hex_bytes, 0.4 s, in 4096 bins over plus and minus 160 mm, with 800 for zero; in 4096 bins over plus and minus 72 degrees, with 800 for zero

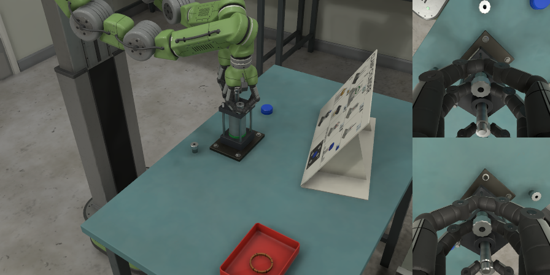R 67 750 1119, 0 100 0, -100 0 -8, 0, tips 19 -7 142, 18 2 139, -18 18 146, -18 -17 145. L 50 750 1242, 0 100 0, 100 0 8, 0, tips 18 6 142, 18 -3 140, -18 -17 146, -18 17 146. Base. Camera 935, -3 61 79, 100 5 0

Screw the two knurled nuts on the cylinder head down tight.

8068238078078008DDFFF8008008008008008008008008008008008007FF81E8047FC7FC8E9FFF800800800800800800800800800800800800800800800
